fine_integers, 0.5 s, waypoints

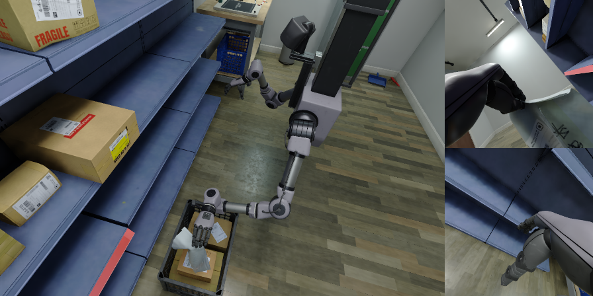R 467 -225 731, 0 0 -100, 100 0 0, 96, tips 15 -12 123, 26 105 124, 5 106 125, -16 106 122, -40 102 103. L 317 717 608, -9 81 -57, 6 -57 -82, 0, tips 11 -37 125, 20 -48 125, 5 -50 126, -11 -47 121, -28 -49 110. Base. Camera 171 1054 1586, 17 -67 -72, -93 -34 10
46736,-22512,73109,22216,22210,30,9600,1501,-1203,12307,2592,10541,12444,500,10632,12533,-1610,10617,12175,-3972,10201,10319,31676,71678,60839,-21798,-1184,658,0,1081,-3659,12528,2045,-4773,12473,500,-4996,12602,-1072,-4665,12117,-2838,-4860,10968,0,0,0

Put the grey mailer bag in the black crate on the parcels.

46765,-22429,72718,22211,22208,39,9600,1499,-1201,12307,2592,10539,12445,500,10631,12533,-1610,10615,12175,-3972,10200,10320,31686,71777,60439,-21797,-1179,654,0,1559,-4950,12174,1975,-4323,12289,500,-4721,12419,-1123,-4646,12110,-2873,-4901,10965,2,-1,0
